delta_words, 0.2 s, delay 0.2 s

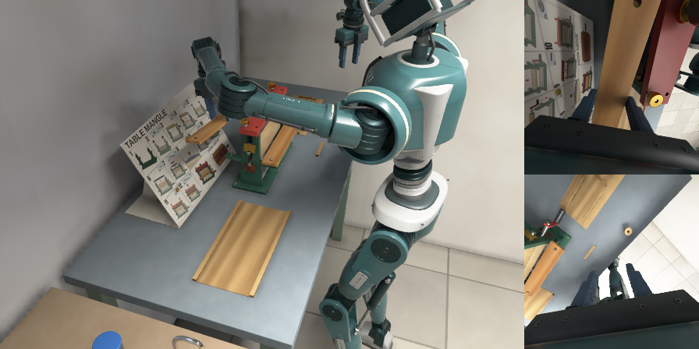R 298 645 1488, 0 100 0, 82 0 58, 50. L -127 705 1222, 18 98 -10, 84 -20 -50, 51. Base. Camera 952, 0 61 80, 100 0 0

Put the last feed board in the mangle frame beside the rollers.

R right 0 L right 45 down 66 away 37 tipnear 1 ccw 11 tipright 1 close 11 B500500500
